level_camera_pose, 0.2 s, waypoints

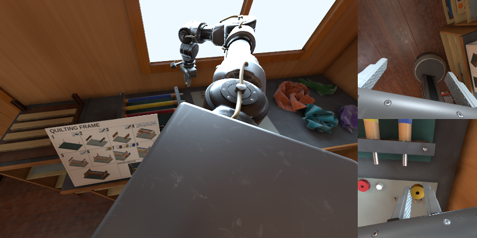R 52 548 694, 0 100 0, -45 0 89, 23. L -585 284 -161, 0 100 0, 44 0 90, 110. Base. Head -64 53. Camera 701, 0 80 61, 100 0 0
R513637424500600500455500589023 L354571210500600500544500590110 B500500500 E500500

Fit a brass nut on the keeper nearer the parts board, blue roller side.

R502637425500600500446500584000
